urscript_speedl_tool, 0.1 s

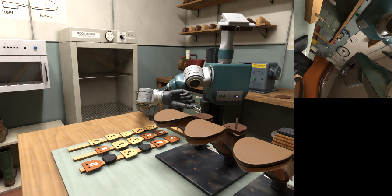R 187 209 741, 52 0 -85, 85 0 52, 0, tips 15 38 124, 16 56 125, 6 44 70, -10 41 63, -22 39 57. Base. Camera 1208, 0 23 97, 100 -1 0

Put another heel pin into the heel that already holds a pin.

speedl(in_tool([-0.055, 0.001, -0.017, 0.09, 0.26, 0.06]), a=5)
rq_move(255)
set_thumb([0.000, 0.000, 0.000])
set_index([0.000, 0.000, 0.000])
set_middle([0.000, 0.001, -0.018])
set_ring([0.000, 0.000, 0.000])
set_little([-0.001, 0.010, -0.016])
set_base([0.000, 0.000, 0.00])
